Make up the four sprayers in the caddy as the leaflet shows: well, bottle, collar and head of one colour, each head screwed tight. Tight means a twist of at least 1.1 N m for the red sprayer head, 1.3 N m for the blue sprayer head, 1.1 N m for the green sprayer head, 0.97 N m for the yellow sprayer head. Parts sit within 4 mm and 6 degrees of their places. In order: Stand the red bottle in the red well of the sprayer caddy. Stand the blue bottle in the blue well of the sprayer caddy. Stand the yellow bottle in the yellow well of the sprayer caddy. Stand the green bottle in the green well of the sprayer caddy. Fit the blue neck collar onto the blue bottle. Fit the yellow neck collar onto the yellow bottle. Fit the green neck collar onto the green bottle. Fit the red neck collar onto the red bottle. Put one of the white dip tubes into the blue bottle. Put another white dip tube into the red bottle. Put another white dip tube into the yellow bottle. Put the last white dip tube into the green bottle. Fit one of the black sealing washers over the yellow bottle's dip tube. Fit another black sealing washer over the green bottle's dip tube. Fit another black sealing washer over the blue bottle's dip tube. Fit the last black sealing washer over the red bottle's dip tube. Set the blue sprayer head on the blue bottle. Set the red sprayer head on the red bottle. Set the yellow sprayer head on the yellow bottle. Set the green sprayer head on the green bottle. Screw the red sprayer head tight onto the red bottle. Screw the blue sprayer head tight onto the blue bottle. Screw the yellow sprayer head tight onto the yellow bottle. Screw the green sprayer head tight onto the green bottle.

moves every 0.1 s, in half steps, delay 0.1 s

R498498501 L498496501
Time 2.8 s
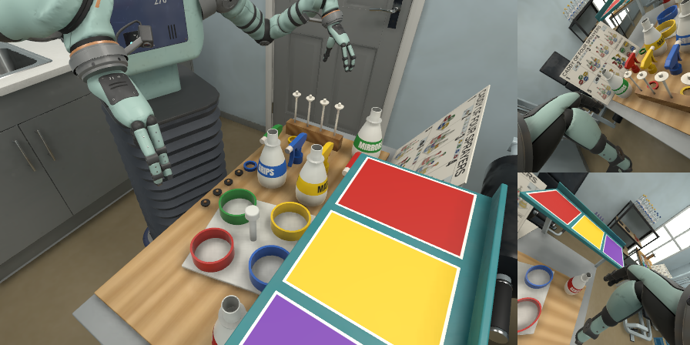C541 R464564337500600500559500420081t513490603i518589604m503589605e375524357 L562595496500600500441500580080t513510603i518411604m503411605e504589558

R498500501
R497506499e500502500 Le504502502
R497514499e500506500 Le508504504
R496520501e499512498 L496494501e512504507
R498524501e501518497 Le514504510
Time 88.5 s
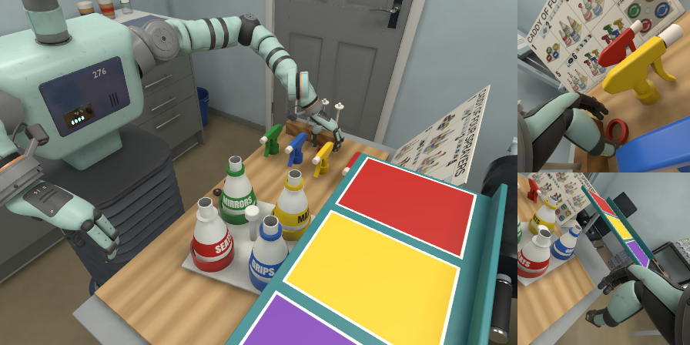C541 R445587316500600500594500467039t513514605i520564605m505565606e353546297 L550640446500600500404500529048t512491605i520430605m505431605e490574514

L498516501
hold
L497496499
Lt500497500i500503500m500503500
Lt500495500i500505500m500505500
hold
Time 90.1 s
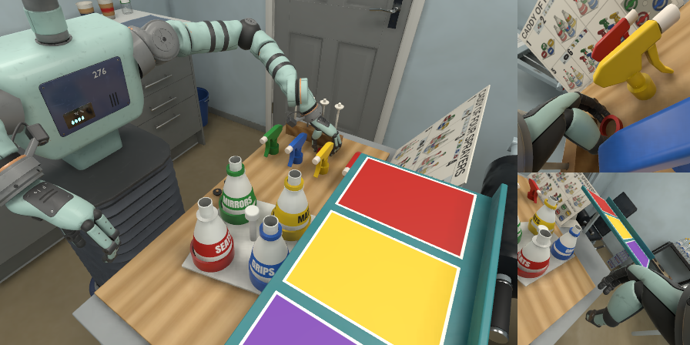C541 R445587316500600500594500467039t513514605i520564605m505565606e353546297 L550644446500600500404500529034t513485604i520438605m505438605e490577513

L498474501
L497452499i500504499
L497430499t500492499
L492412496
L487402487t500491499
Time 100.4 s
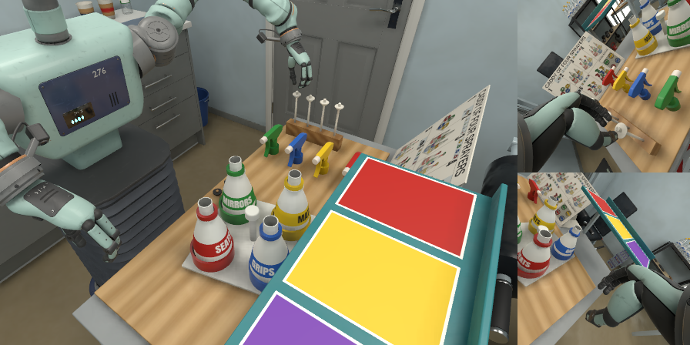C541 R445587316500600500594500467039t513514605i520564605m505565606e353546297 L530601475500600500435500576017t513475604i520446605m505446605e457530528

hold
hold
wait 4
L496496498
hold
hold
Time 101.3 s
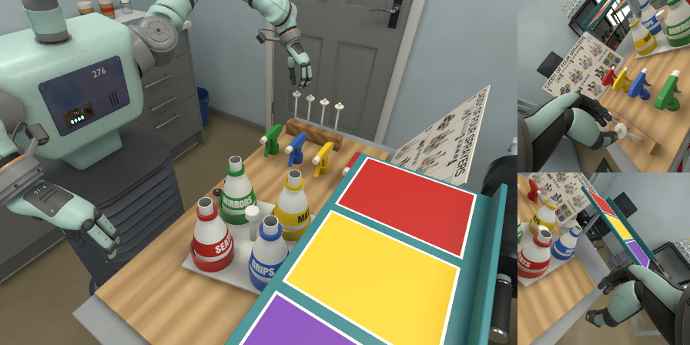C541 R445587316500600500594500467039t513514605i520564605m505565606e353546297 L530601475500600500435500576017t513475604i520446605m505446605e457530528

hold
L496504501
L493514500
L494522502
L497524502
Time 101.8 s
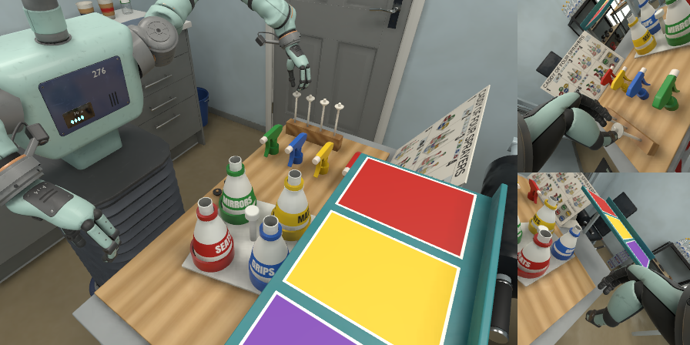C541 R445587316500600500594500467039t513514605i520564605m505565606e353546297 L529604475500600500434500576017t513475604i520446605m505446605e458530528

L497514499
hold
hold
Lt500498500i500502500m500503500
Lt500496500i500504500m500505500
Lm500505500
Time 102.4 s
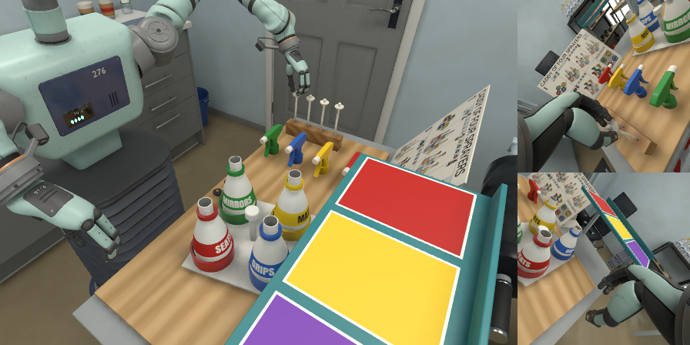C541 R445587316500600500594500467039t513514605i520564605m505565606e353546297 L529607475500600500435500576015t513475604i520447605m505447605e459531527

L498498501t500496500i500504500m500505500
Lt500496500i500504500m500505500
Lt500496500i500504500m500505500
Lt500496500i500504500m500505500
Lt500496500i500505500m500504500
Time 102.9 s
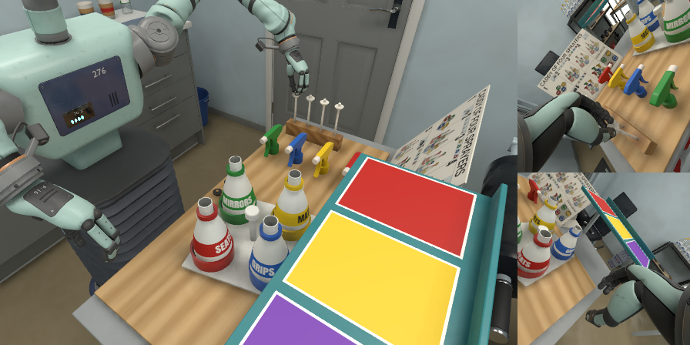C541 R445587316500600500594500467039t513514605i520564605m505565606e353546297 L529607475500600500435500576003t513469604i520452605m505454606e459531527

Lt499500500i500503500m500502500
Lt500496499i499501499m500501499
Lt500496498
Lt501493498i499502499m500503499
hold
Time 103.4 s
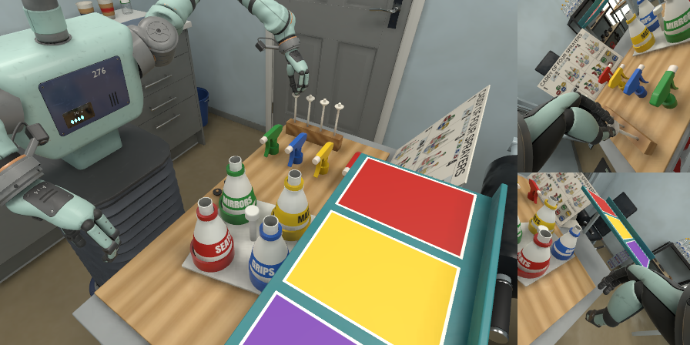C541 R445587316500600500594500467039t513514605i520564605m505565606e353546297 L529607475500600500435500576001t513468604i520453605m505456605e459531527

L497494502t500496499i500504499
L497488502t500496499
L497476499
L497452499
L498430497
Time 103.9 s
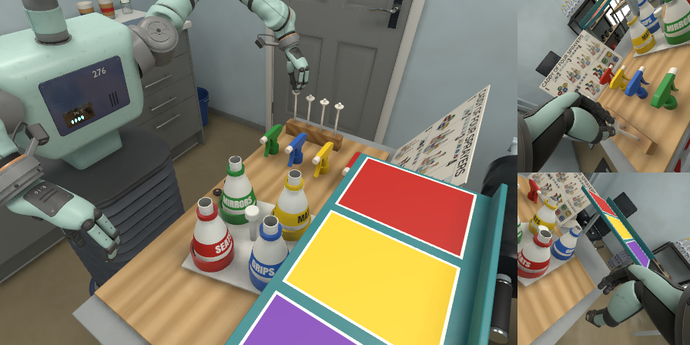C541 R445587316500600500594500467039t513514605i520564605m505565606e353546297 L529603475500600500435500576000t513467604i521454605m506458605e458531528

L495418482
L491414465
L486426440498504501500
L485442419497506499500
L484454410499508498500
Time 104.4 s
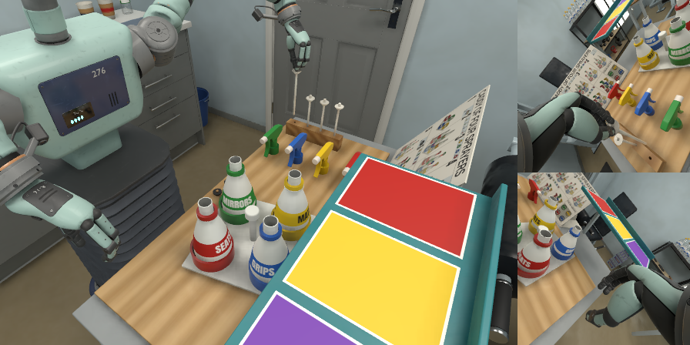C541 R444587316500600500594500467039t513514605i520564605m505565606e353546297 L527583464500600500436500577000t513467604i521454605m506458605e455527527

L482458408500508500500
L482460404498508501500t502496499i498504499
L482464404498508501500
L481466407497508499500
L483466406497508499500e615598438
